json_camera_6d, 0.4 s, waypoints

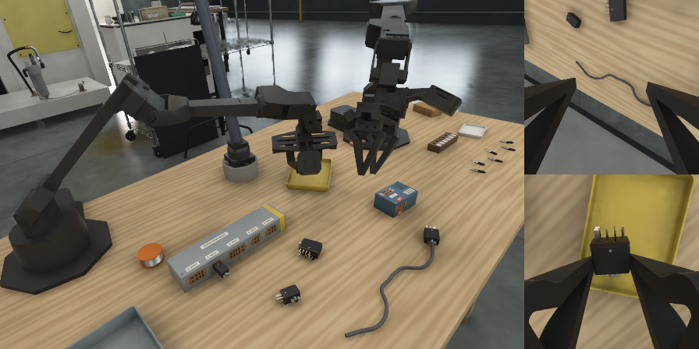R 105 -21 815, 7 61 79, 100 -7 -3, 31. L 188 -11 546, -13 98 13, 57 -3 82, 66. Camera 464, -7 -85 -52
{"right": {"position": [0.105, -0.021, 0.815], "rotation": [-0.037, -0.790, 0.612, 0.997, -0.072, -0.033], "gripper": 0.031}, "left": {"position": [0.188, -0.011, 0.546], "rotation": [-0.811, -0.184, 0.555, 0.570, -0.034, 0.821], "gripper": 0.066}}

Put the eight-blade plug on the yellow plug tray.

{"right": {"position": [0.103, 0.003, 0.828], "rotation": [-0.036, -0.789, 0.613, 0.997, -0.069, -0.030], "gripper": 0.022}, "left": {"position": [0.188, -0.011, 0.547], "rotation": [-0.805, -0.185, 0.564, 0.579, -0.032, 0.815], "gripper": 0.066}}
